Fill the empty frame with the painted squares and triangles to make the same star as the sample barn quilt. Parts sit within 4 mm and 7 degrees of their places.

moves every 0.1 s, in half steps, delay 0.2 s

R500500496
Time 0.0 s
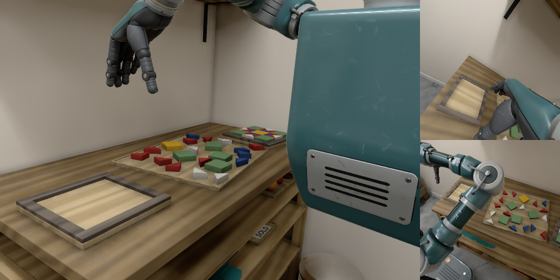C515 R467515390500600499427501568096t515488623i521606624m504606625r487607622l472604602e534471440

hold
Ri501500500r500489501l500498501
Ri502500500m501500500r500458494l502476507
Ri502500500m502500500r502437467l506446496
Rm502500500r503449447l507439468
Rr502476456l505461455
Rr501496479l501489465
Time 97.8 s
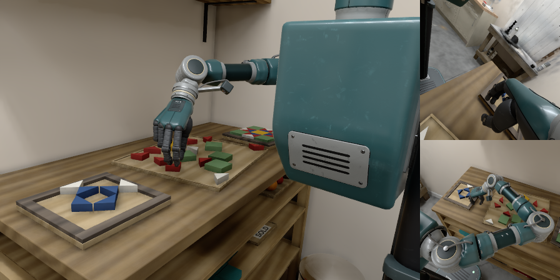C515 R487562431498600497472496404029t515525624i524569626m506568625r490540566l479539560e564509484

R581530552502480498500
R564532541500484498500
R541530526500490498500
R521526513
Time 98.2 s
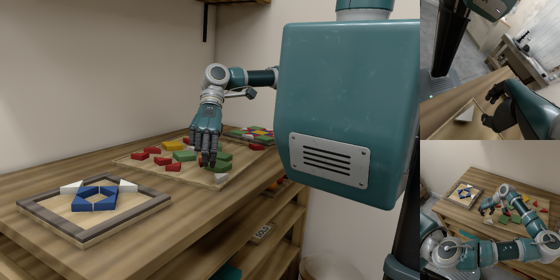C515 R508568444498600497488496401029t515525624i524569626m506568625r490540566l479539560e586513485

R510516505500498498500
hold
hold
hold
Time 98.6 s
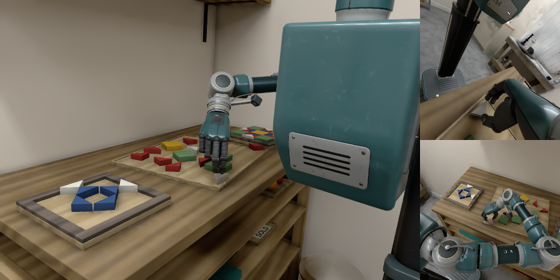C515 R511572446499600496490496401029t515525624i524569626m506568625r490540566l479539560e588514485

R498508496t500495500i500506500m500506500
R498516496502500500500t500493500i500508500m500508500
hold
R500504496
R500506496
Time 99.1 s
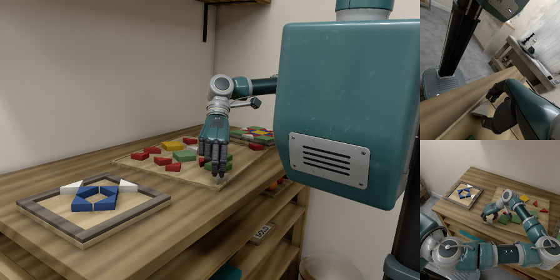C515 R511574446500600497490497401040t515520624i524575626m506575625r490540566l479539560e588515485

R500514498e498500500
R500514498
R500510498
R500506496
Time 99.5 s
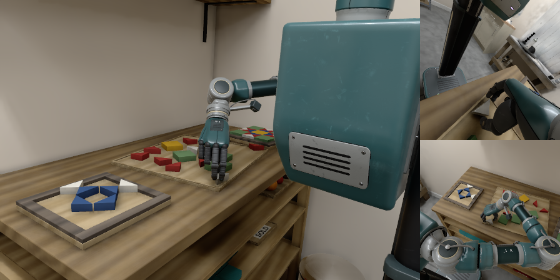C515 R511576446500600497490497401044t514518624i524577626m506576625r490540566l479539560e587515485

hold
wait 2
Rt501506500i500494500m500494500
Rt501512500i500488500m500489500
R500500498t500512500i500487500m500488500
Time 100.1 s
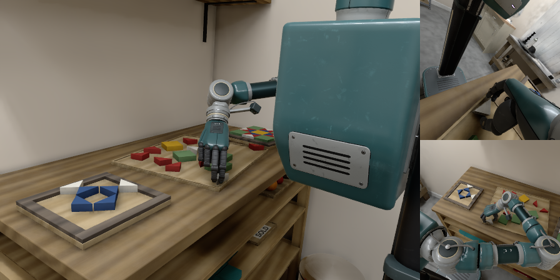C515 R511577446500600497490497401044t514518624i524577626m506576625r490540566l479539560e587516485

Rt500510500i500493500m500489500
Rt500497500i500499499m500494500
Rt500503499i499495499m500499499
Rt500506498i499493498m500499498r500500498l500500498
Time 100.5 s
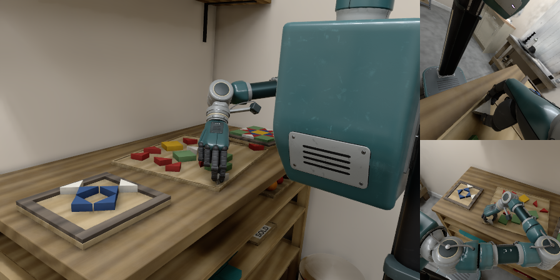C515 R511577446499600497490497401026t515525625i524567626m506566626r490540566l479539560e587516485

Ri499495499r500500497
R500492498l501500497
R500478498t501506499r500500497
R496466494i499495499r500501498l501501498
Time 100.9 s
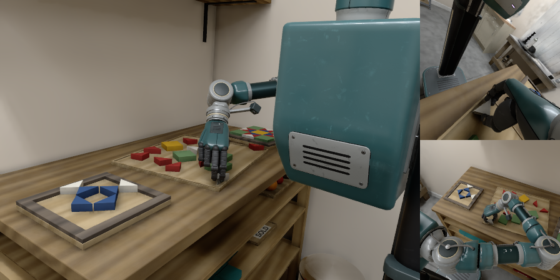C515 R511577446500600497490497401025t515525624i524566626m506564625r490540564l478539558e587516485

R491458488
R477456473
R456458454e450482503
R437464435500498500500e426482502
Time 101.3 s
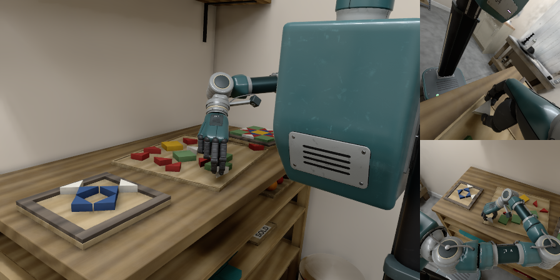C515 R509570445499600497490497401025t515525624i524566626m506564625r490541561l479540556e585513485

R424472420
R418478414
R418484414e393492480
R416488414e393490472
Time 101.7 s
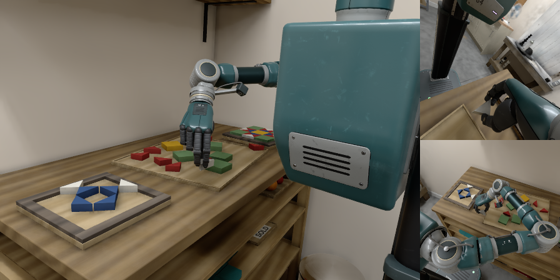C515 R497563433500600497491497400025t515525624i524566626m506564625r490541561l479540556e571511485

R416494412500498500500e394496464
R418502412e396502457
R418512414e402508449
R426518422500500502500e415516448
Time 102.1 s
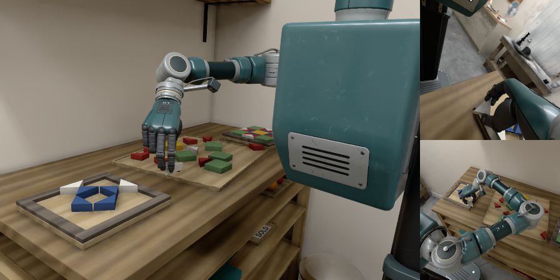C515 R479561414500600497492497400025t515525624i524566626m506564625r490541561l479540556e547509479

R439526435e432518452
R458532454e456520466
R475528473
R489520487
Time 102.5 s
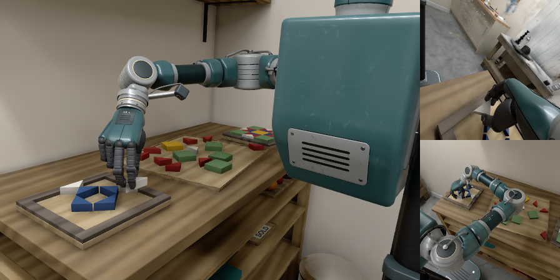C515 R461566397501600497492497400025t515525624i524566626m506564625r490541561l479540556e526512466

hold
R500502498
hold
hold
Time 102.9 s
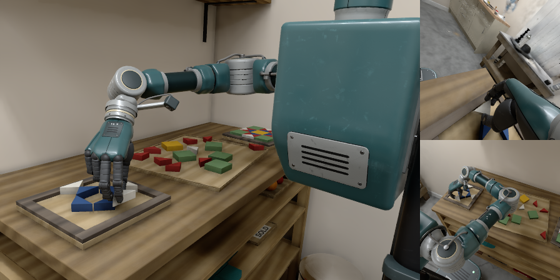C515 R459569395500600497492497400025t515525624i524566626m506564625r490541561l479540556e524514465

R502506496
R502512496498500498500
R502516498
R500516498
R498512498
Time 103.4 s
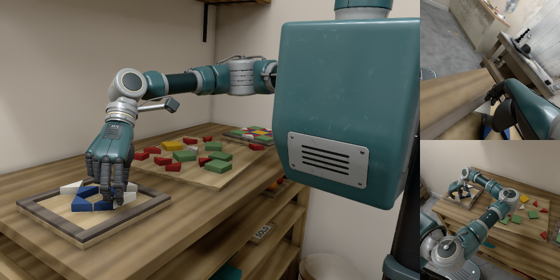C515 R459570394501600497492497400025t515525624i524566626m506564625r490541561l479540556e524515465

R498510498
R498510500
R500512498
R502512496
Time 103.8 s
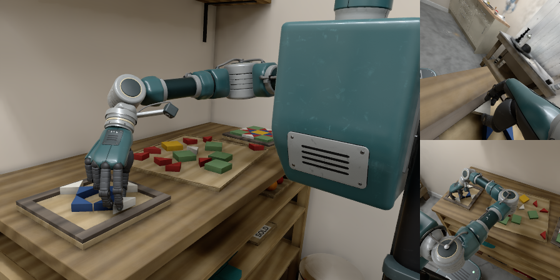C515 R459574395501600496492496400025t515525624i524566626m506564625r490541561l479540556e524517464

R504508496
R502504496
hold
hold
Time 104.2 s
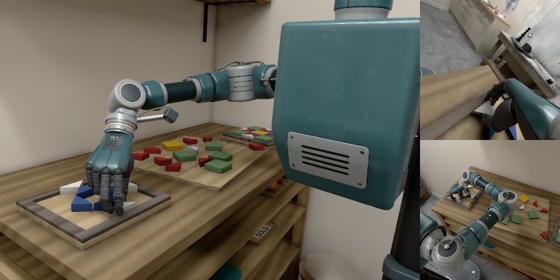C515 R459576395501600496492496400025t515525624i524566626m506564625r490541561l479540556e524518464

Rt501505499i499496499r500500499
Rt500502500i500499500m500499500
Rt500499500i500501500m500501500r500500501
Rt500499500i500502500m500502500r500500501
Rt500498500i500503500m500503500
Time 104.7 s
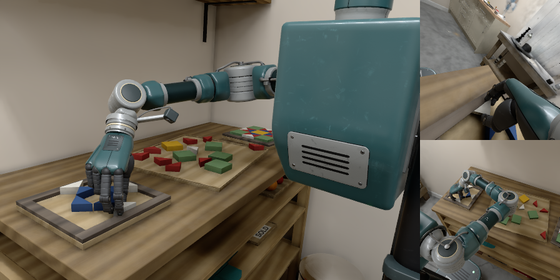C515 R459576395501600496492496400026t515524625i524566626m506564625r490541561l479540555e524518464

Rt500498500i500503500m500503500
Rt500495500i500508500m500507500l500500501
Rt500497500i499508500m501508501r500500502l500500502
Rt501499500i499507500
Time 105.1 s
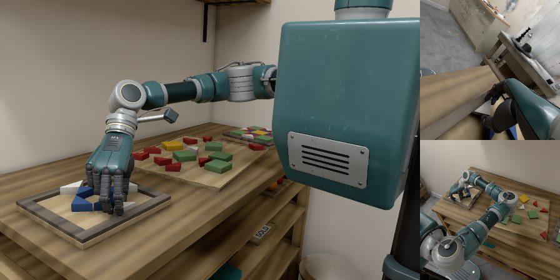C515 R459576395501600496492496400031t514522625i524568626m505567625r490541562l479540556e524518464

Rm501502501r500500502l500500502
R500496498m500499500r500500502
R500480498t500501500
R502462500i500498500l500499501e500472504
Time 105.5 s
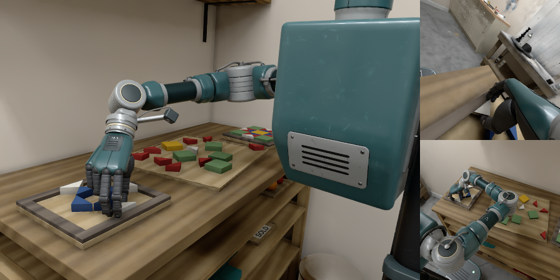C515 R459576395501600496492496400040t515520625i523576625m506574626r490541564l479540558e524518464

R506456508500504500500i500497500r500499501e507468510
R509458524502512500500
R515464553500526500500
R524472579500538500500
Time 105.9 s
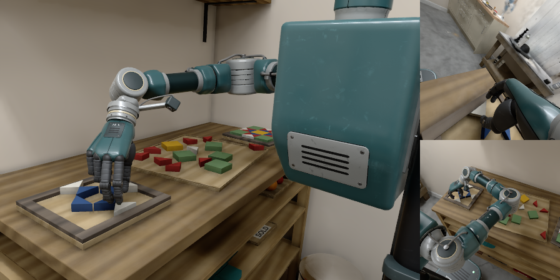C515 R460567397501600497488497401037t515521625i523573625m506573626r490540566l478539559e526512467

R531480602500548500500e595476559
R532484614500554500500e603476553
R534488618502556500500e610482546
R534492618502556500500e608484536
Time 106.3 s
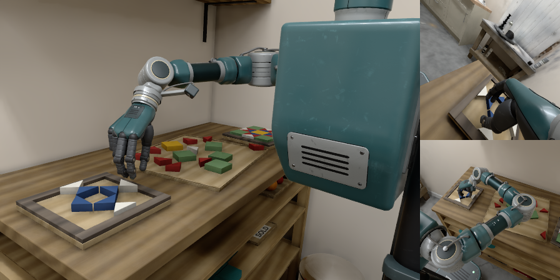C515 R465563415500600496460496408037t515521625i523573625m506573626r490540566l478539559e540508476

R534496616502556500500e603480525
R532496616502556500500e595484517
R532498616500554500500e592490511
R534500618500554500500
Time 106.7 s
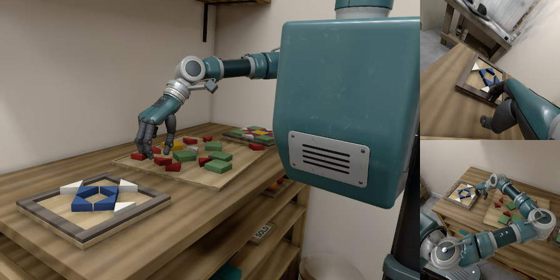C515 R473561441498600498426497433037t515521625i523573625m506573626r490540566l478539559e564504484

R534504618502556500500
R534506618502556498500
R532508618502556498500e552496497
R532512616502556500500e546492494
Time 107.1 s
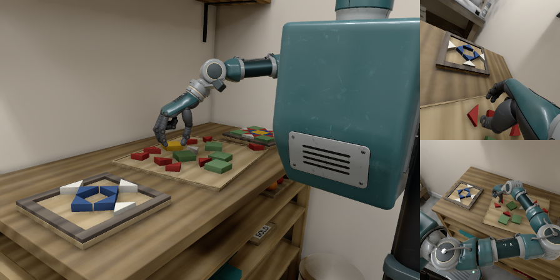C515 R481562471497600498403497474037t515521625i523573625m506573626r490540566l478539559e585503485

R532518614502556500500
R532522612502554500500
R527522596502546500500
R522528573502536498500
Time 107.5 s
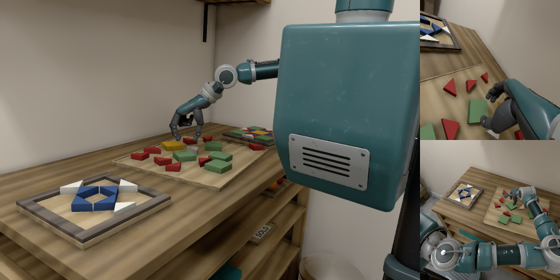C515 R488565493497600500401497511037t515521625i523573625m506573626r490540566l478539559e592502484

R512526547502524498500
R507522526502514500500
R503514510
R502504500500502500500
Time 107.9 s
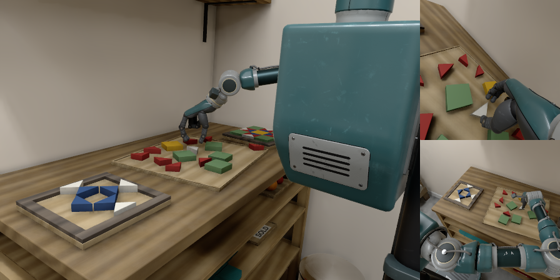C515 R492571508498600501406497534037t515521625i523573625m506573626r490540566l478539559e594504484

hold
hold
hold
hold
R500506496t500496500i500503500m500504500
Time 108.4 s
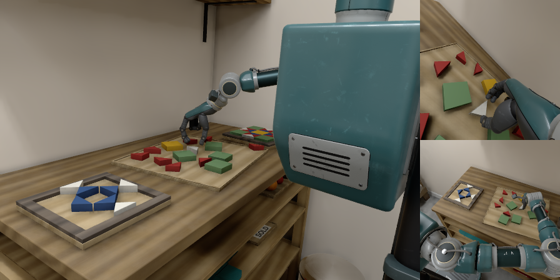C515 R492572509498600501407497536037t515521625i523573625m506573626r490540566l478539559e594505484

R500514496502502502500
R500518498t500497500m500503500
R500518498500500500500
R500516496e492502502
R500512496e494500502
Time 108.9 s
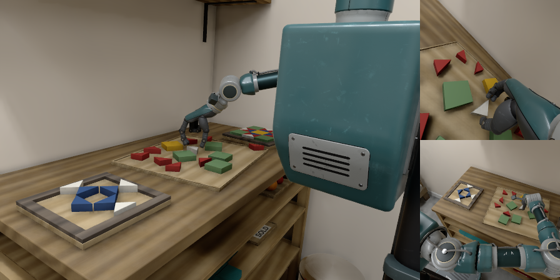C515 R492575509497600502407496537044t515518625i523576626m506576626r490540566l478539559e594506484

Re498500500
hold
hold
hold
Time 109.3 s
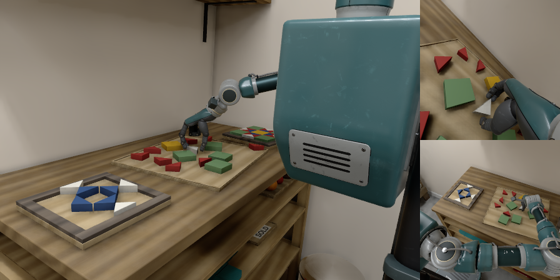C515 R492577509497600501407497536044t515518625i523576626m506576626r490540566l478539559e593506484

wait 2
Rt500507500i500494500m500494500
Rt500513500i500489500m500488500
Rt500513500i500488500m500487500
Rt500503500i500497500m500497500
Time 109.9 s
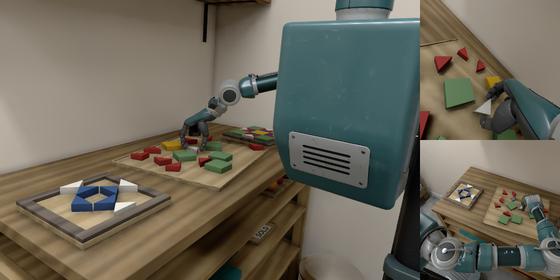C515 R492577509497600501407497536033t515523625i524571626m506571626r490540566l478539559e593506484

Rt500503499m500501499r500501498l501500499
Ri499500499r500500497l501501498
R500492498t501508498i499494499m500496499l501500497
R500478496r500500497
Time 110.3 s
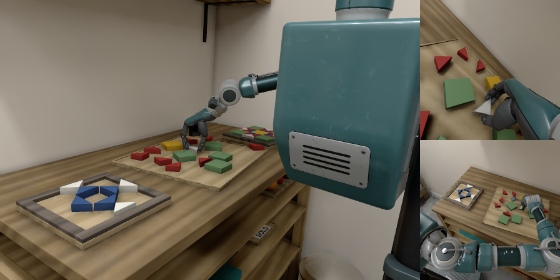C515 R492577509497600501407497536028t515526625i524569626m506568625r490540564l479539558e593506484

R497466490l500500498
R493460480
R482460461500498500500r499501499l500501499
R467464434500496500500
